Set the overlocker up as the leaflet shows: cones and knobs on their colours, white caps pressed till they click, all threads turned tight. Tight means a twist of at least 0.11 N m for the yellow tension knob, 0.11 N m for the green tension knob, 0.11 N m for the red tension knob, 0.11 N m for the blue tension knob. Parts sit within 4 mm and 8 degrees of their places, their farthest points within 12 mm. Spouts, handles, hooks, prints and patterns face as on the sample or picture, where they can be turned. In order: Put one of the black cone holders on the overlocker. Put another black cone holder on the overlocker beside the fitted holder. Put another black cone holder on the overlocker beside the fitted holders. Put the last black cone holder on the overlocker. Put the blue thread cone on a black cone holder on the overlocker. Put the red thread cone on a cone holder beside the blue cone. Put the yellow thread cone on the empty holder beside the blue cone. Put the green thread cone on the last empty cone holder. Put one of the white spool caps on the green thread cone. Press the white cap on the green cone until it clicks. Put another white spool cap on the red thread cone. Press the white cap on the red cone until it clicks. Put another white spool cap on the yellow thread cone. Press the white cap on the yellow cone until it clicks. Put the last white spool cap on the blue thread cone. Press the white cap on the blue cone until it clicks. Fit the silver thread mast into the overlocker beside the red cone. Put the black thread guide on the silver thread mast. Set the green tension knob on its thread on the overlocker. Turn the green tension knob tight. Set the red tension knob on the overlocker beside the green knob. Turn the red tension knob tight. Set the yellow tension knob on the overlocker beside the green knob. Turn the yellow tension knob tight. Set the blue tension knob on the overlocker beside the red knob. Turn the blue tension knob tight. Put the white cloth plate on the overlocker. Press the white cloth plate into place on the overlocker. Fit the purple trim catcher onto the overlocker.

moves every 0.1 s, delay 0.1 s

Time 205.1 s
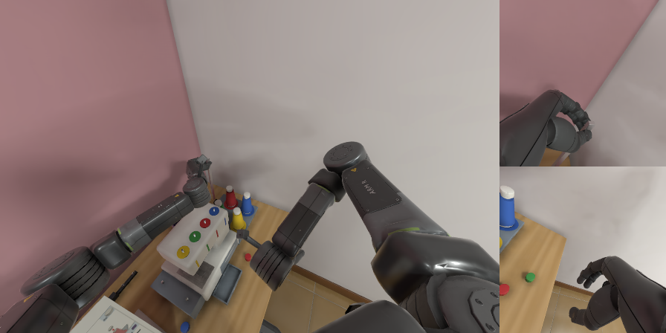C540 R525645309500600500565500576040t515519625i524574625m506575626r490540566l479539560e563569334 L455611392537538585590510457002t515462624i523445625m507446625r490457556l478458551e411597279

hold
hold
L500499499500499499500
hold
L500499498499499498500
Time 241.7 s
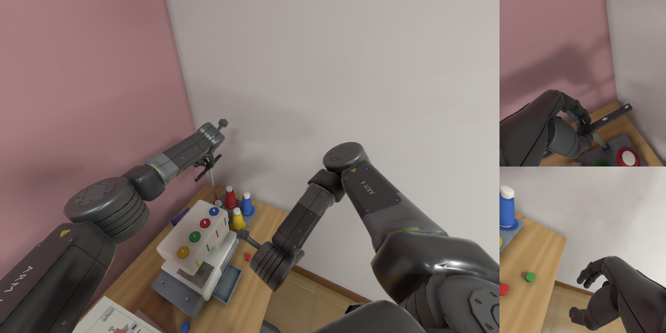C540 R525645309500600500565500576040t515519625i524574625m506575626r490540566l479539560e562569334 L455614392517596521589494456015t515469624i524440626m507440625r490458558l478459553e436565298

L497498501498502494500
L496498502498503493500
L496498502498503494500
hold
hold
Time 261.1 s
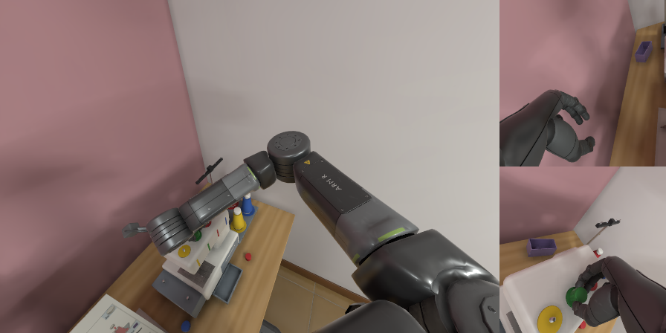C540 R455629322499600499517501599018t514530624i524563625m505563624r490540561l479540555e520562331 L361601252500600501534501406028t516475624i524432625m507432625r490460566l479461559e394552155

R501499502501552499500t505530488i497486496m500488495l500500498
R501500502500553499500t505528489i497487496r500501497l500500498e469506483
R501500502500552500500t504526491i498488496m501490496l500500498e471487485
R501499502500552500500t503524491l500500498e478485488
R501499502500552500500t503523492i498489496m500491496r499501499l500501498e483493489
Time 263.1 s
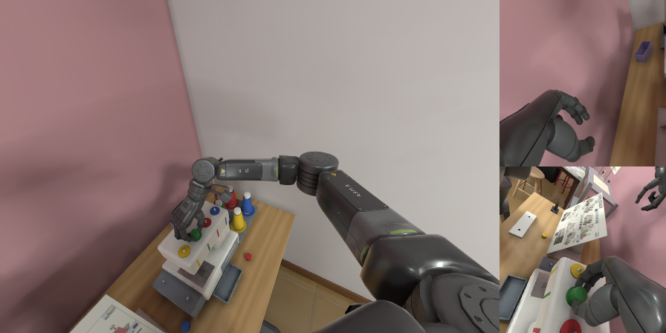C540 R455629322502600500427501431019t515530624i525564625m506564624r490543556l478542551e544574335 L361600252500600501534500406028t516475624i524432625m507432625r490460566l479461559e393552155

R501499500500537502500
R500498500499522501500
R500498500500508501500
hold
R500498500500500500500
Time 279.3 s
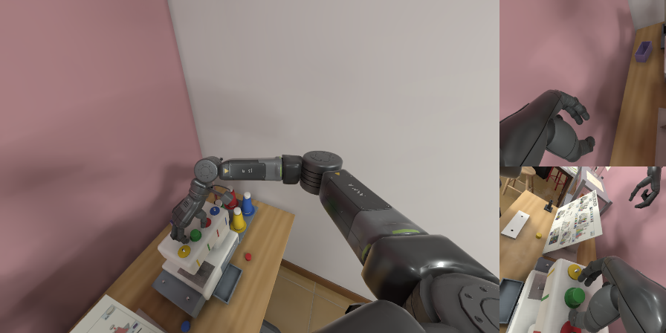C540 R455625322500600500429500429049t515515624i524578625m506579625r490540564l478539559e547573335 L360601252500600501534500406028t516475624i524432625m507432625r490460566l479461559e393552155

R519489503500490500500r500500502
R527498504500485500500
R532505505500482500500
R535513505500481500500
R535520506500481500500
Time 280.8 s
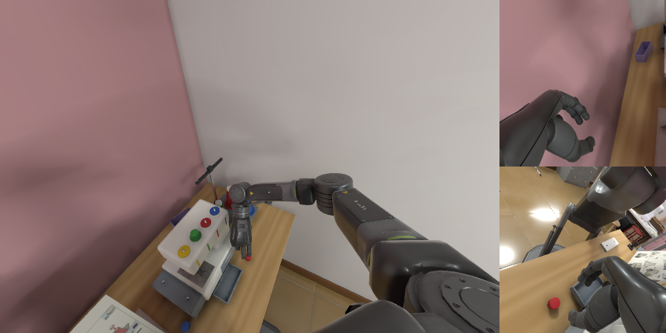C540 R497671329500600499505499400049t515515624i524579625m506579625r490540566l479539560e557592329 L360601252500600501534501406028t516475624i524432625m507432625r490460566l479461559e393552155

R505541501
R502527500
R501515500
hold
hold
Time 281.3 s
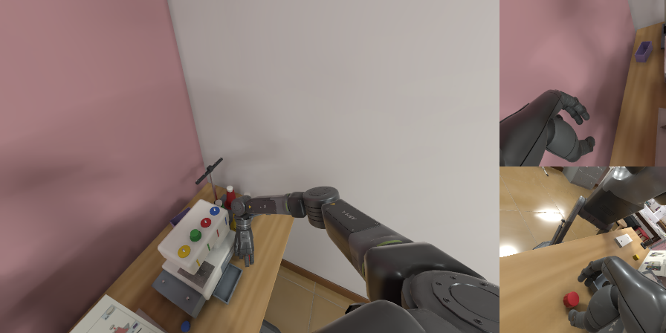C540 R498684329500600500507500400049t515515624i524579625m506579625r490540566l479539560e552598325 L360601252500600501534500406028t516475624i524432625m507432625r490460566l479461559e393552155

hold
R500505501t500505500i500495500m500496501
R500510501
R500513500t500505500i500495500m500496500
R500513500t500504500i500495500m500495500
R500511500t500504500i500495500m500495500
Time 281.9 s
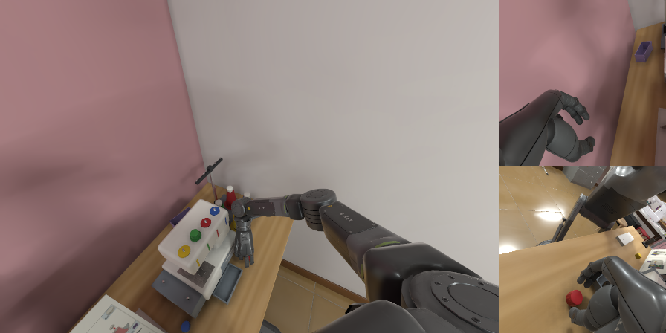C540 R498688329500600500507500400040t515519624i524574625m506575626r490540566l479539560e550600324 L360601252500600501534500406028t516475624i524432625m507432625r490460566l479461559e393552155

R501508501t500504500i500495500m500495500
Rt500504500i500495500m500495500
R501501500t500504500i500495500m500495500
Rt500504500i500495500m500495500
Rt500504500i500495500m500495500
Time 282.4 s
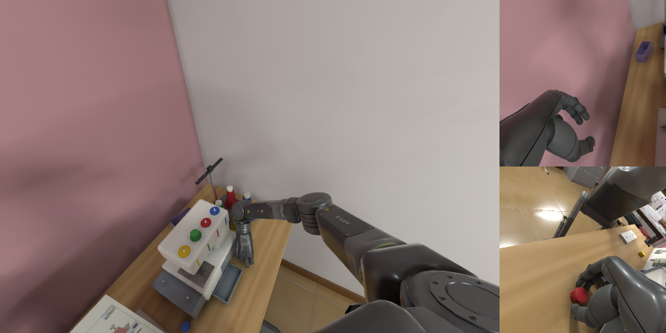C540 R498692329500600500507500400027t515525624i524566626m506567625r490540566l479539560e548602323 L360601252500600501534500406028t516475624i524432625m507432625r490460566l479461559e393552155

Rt500499500i500499500m500495500
Rt500501500i500498500m500499500
Rt501508499i499496499m500498499r500500499l500500499
Rt501514497i499494498m500496498r500500497l501500497
Rt501517495i499493497m500494497
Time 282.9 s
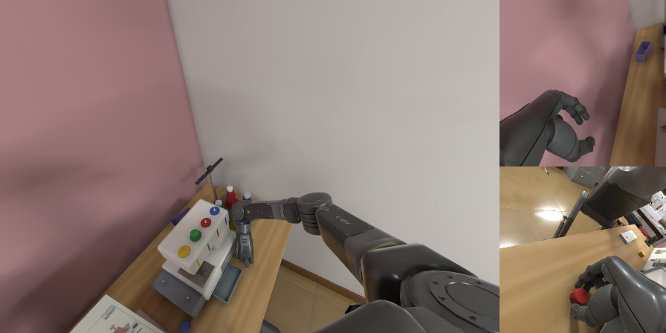C540 R498692329500600500507500400022t515526625i524563626m506564626r490540565l479539559e548602323 L360601252500600501534500406028t516475624i524432625m507432625r490460566l479461559e393552155

Rt501515496r500500497
Rt502515496i499491498m500492497r500500497l501500497
R500498501
R500489501r500500497
R501478500r500501497l500500498
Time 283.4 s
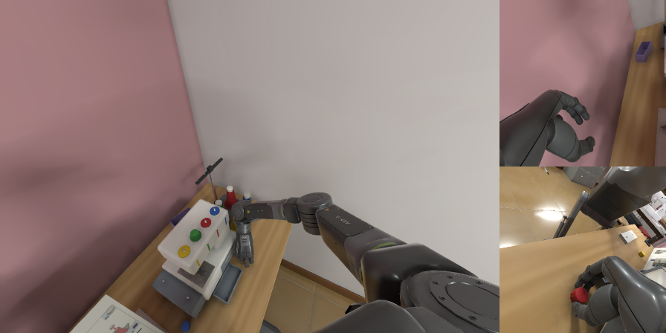C540 R498692329500600500507500400020t515528624i524563626m506563625r490540561l479539555e548602323 L360601252500600501534500406028t516475624i524432625m507432625r490460566l479461559e393552155

R501465500
R500454501
R498448501r500501498l500501498
R495447501
R490447502
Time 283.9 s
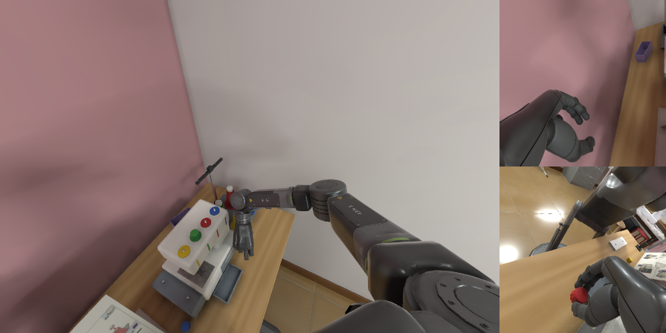C540 R498672329500600500507500400020t515528624i524562626m506563625r490541558l479539553e556592328 L360600252500600501534500406028t516475624i524432625m507432625r490460566l479461559e393552155

R487449502r499501499l500501499
R484450503
R482451504
R479452504r500502499l500501499
R476453504
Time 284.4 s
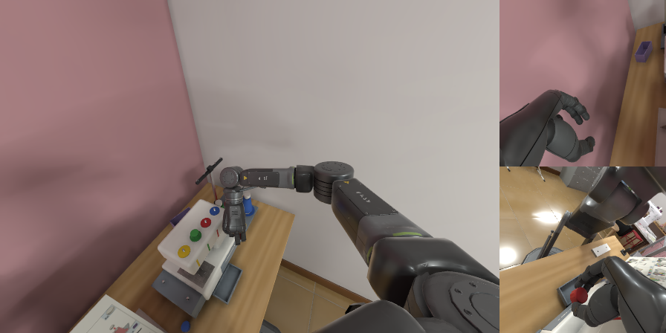C540 R489641331500600500507500400020t515528624i524562626m506563625r490542556l478541551e554578334 L360601252500600501534500406028t516475624i524432625m507432625r490460566l479461559e393552155

R471457505
R466461505
R460471506
R457481507
R464492506
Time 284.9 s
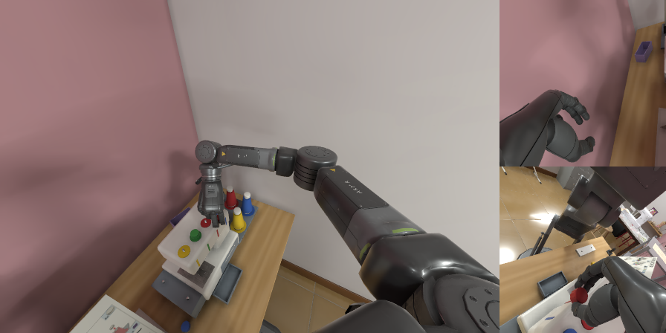C540 R472622333500600500507500400020t515528624i524562626m506563625r490543556l478542550e539570335 L360601252500600501534500406028t516475624i524432625m507432625r490460566l479461559e393552155

R476499504
R489509502
R498516501
R502512501
hold
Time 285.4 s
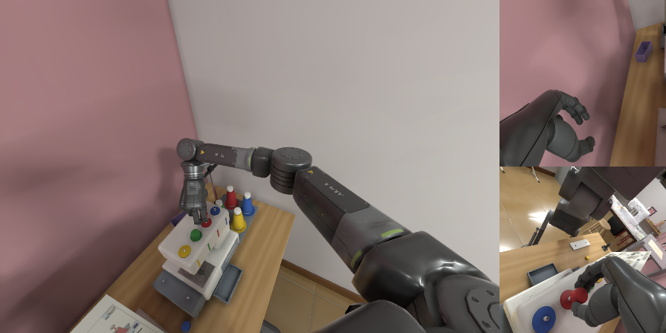C540 R461624335500600500507500400020t515528624i524562626m506563625r490543556l478542550e525570331 L361601252500600501534500406028t516475624i524432625m507432625r490460566l479461559e394552155

R501500500
hold
hold
Rt503515496i498491497
R502500500
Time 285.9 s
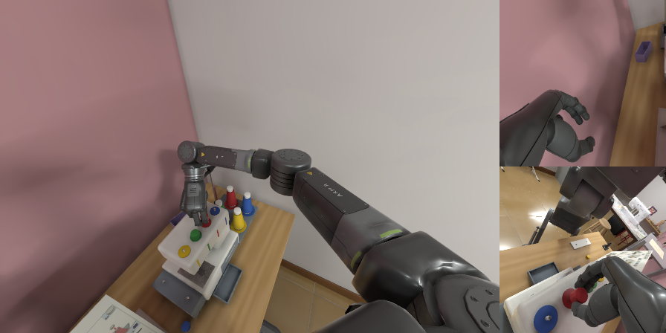C540 R461625335500600500507500400020t515528624i524562626m506563625r490543556l478542550e526570331 L361601252500600501534500406028t516475624i524432625m507432625r490460566l479461559e394552155

R502503500
R501505500500500499500
R501506500
R501506499
R501507500
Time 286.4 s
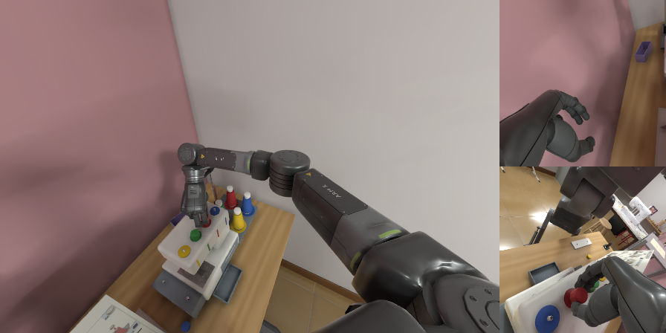C540 R461627335501600500507500400020t516527624i524562626m506562625r490543556l478542550e525571331 L361601252500600501534500406028t516475624i524432625m507432625r490460566l479461559e394552155

R501506501
R501502501
hold
hold
R501499501500502501500t502519494i498489496m500492497
R501499501500506501500t502520494
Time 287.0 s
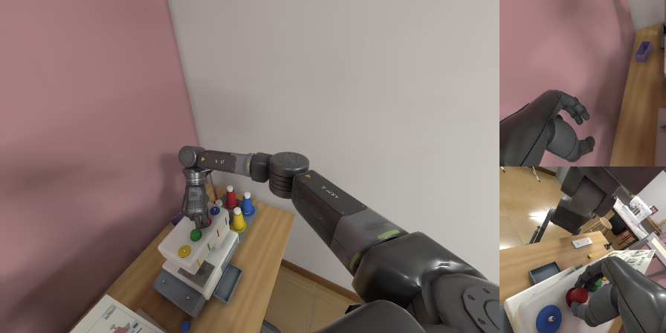C540 R461629335501600500507500400020t516528624i524562626m506563625r490543556l478542550e525572331 L361601252500600501534501406028t516475624i524432625m507432625r490460566l479461559e394552155

R501499501500517501500
R501499501500529500500m499491496
R501499501500539500500
R501499501501547500500
R501499501501551501500
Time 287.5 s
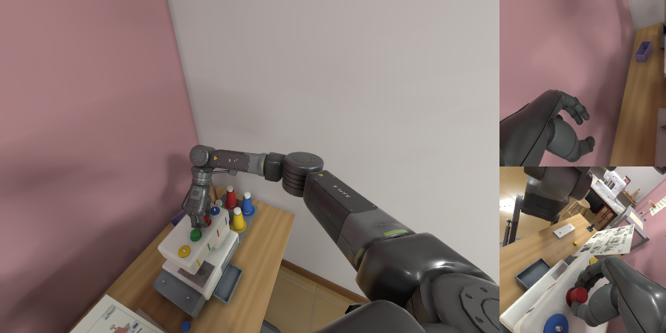C540 R461629335501600500459500409019t515528624i525562625m506563625r490543556l478542550e542574334 L361601252500600501534500406028t516475624i524432625m507432625r490460566l479461559e394552155

R501499501500551501500t502520494i497488496
R501499501499545501500
R501498501499536501500
R501498501500520501500t503520494e513491501
R501498501500507501500
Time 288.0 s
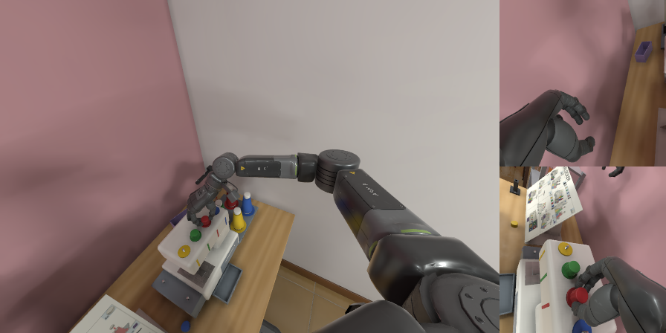C540 R461629334500600500408500461019t515528624i524562625m505563625r490543556l478542550e558573335 L360600252500600501534500406028t516475624i524432625m507432625r490460566l479461559e393552155

hold
hold
R501496501501498500500t502515496i499491497m500493498
R501494501501494500500t500505499i499497499m500498499
R501495501500483500500t500499500i500501500m500500499
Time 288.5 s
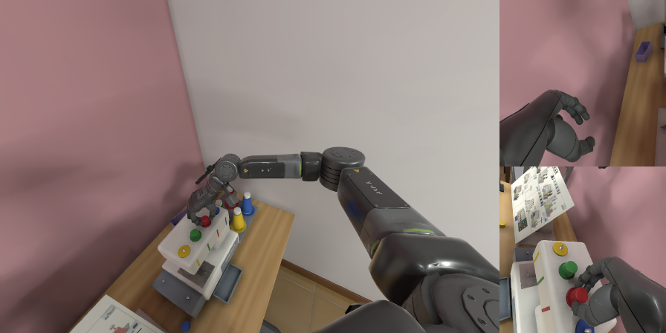C540 R461629334500600500406500466019t515528624i524563626m505563625r490543556l478542550e559571335 L360600252500600501534500406028t516475624i524432625m507432625r490460566l479461559e393552155

R501496501500471500500t499499500m500501500
R501497500500460500500t499498500i500501500m500501500
R501499500500452499500t499498500m500502500
R501500500500448500500t500494500i499506500m500506500r500499501l500499501
R501500500500448500500i499508499m501509499r500499502l501497503
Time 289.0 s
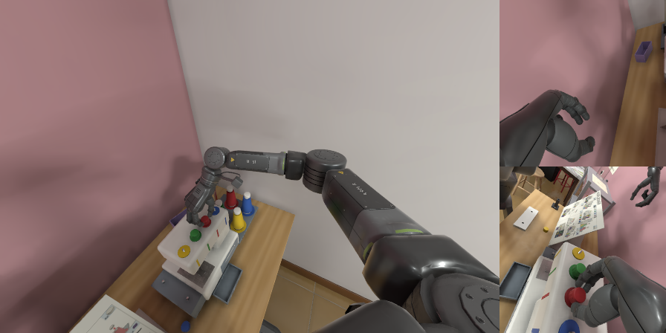C540 R461627335500600500441500420025t515526624i524566626m505565626r490543556l478542550e546573335 L360600252500600501534500406028t516475624i524432625m507432625r490460566l479461559e393552155

R501500500500448500500m501506500r500498506l500499504
R501499500500448499500r500499504l501499503
R502499500501449499500i501500500r500498506l501500506
R502500499501448500500i500499500r500499505
R502500500501448500500
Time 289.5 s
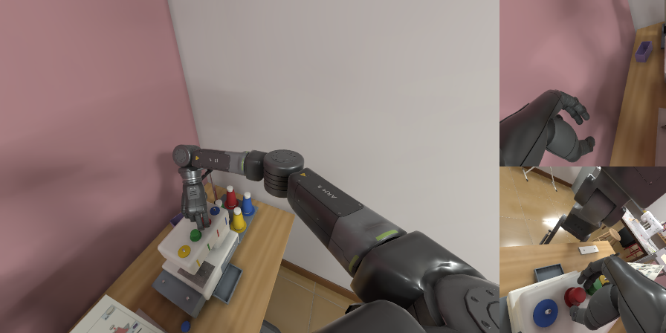C540 R461627335499600499542500409037t515521624i524573625m506573625r490540563l479539557e515569327 L361600252500600500534500406028t516475624i524432625m507432625r490460566l479461559e394552155

R502500501501449500500r500500502l500500502
R501499501501449500500r500500501
R501499500501449500500
R501500500500448499500
R502500500500448499500e505492503
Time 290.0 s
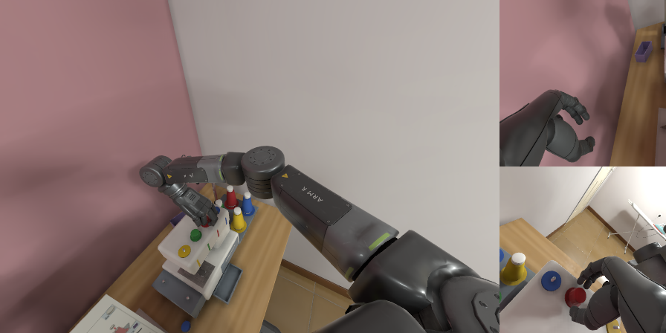C540 R461627335499600500596501473037t515521624i523573625m506573625r490540566l479539560e509564325 L361600252500600501534500406028t516475624i524432625m507432625r490460566l479461559e394552155

R501499500500449500500e512497507
R501499500500450501500e517499509
R501500501500450500500
R501499501500450500500e519477510
R501499500500449500500
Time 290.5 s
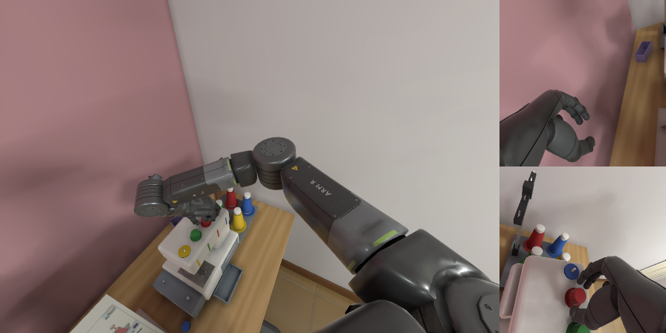C540 R461628335500600500577500564037t515521624i523573625m506573625r490540566l479539560e517560329 L361601252500600501534500406028t516475624i524432625m507432625r490460566l479461559e394552155

R501499499500448500500
R501499500500449500500e534489511
R501500501500451500500
R501500501499457500500
R501499500499465500500
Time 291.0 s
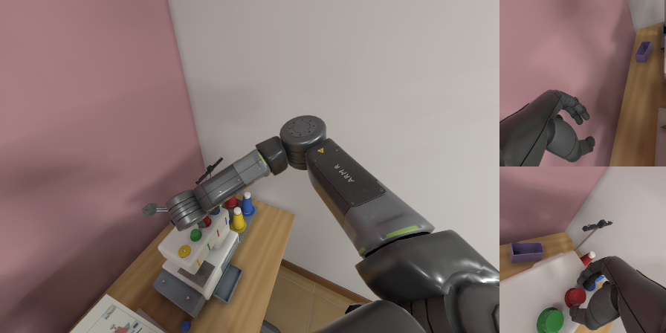C540 R461628335500600500483500599037t515521624i523573625m506573625r490540566l479539560e536550335 L361601252500600501534500406028t516475624i524432625m507432625r490460566l479461559e393552155

R501499500500480501500
hold
R501500501500500500500
hold
Rt500503500i500498500m500497500
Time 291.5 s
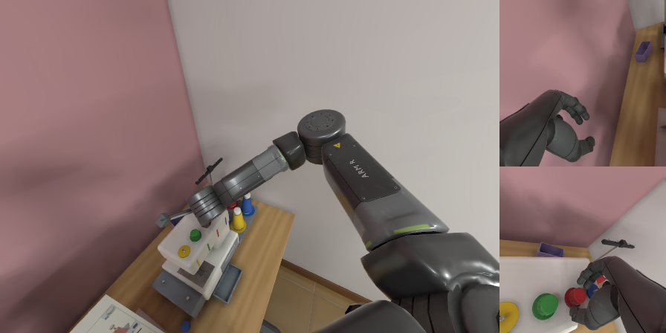C540 R461627335500600500459500591037t515521624i523573625m506573625r490540566l479539560e541549336 L360601252500600501534500406028t516475624i524432625m507432625r490460566l479461559e393552155

R501501501t500509500i500493500m500491500
R501502501t500506500i500494500m500495500
R501502500500502500500t501510498i500496499m500496498r500500499l500500499
R501501500500506500500t502521493i499491497m500491496r500500497l500500497
R500500501500517500500t503532487i498486496m499486494l501500497
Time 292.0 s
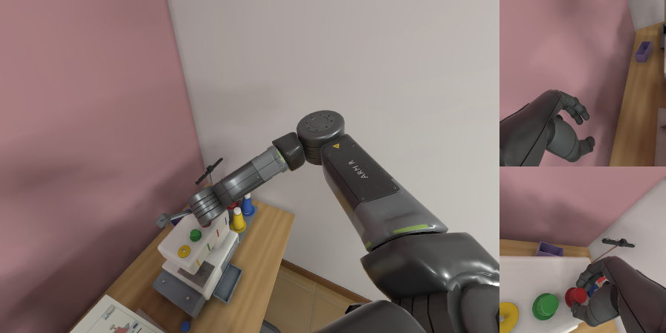C540 R461628335500600500461500592023t515528624i523566625m506566624r490540565l479539559e540550336 L360600252500600501534501406028t516475624i524432625m507432625r490460566l479461559e393552155

R500500502500530500500t504532486i498485495m499486494r500500497
R500499502500543500500t504532486i498485495m499486494r500500497l501501498
R500499502500551500500t504532486m500486494l501500498
R501499502500554500500i498485495r500500497l500500498
R501500502500553500500r500500497l500500498e465514487
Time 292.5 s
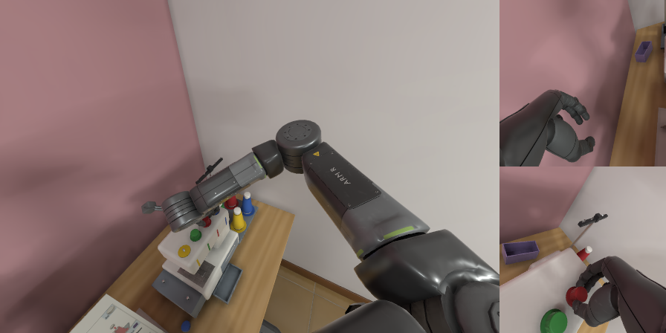C540 R461628335500600500520500598019t515531623i523565624m505564624r490540561l479540555e527555334 L360601252500600501534501406028t516475624i524432625m507432625r490460566l479461559e393552155

R501499502500554500500e471525487
R501499502500554500500r500501498l500501498
R502500502500554500500e476515487
R502500501500554499500e478501487
R502500501500553500500r499501499l500501498e483498490
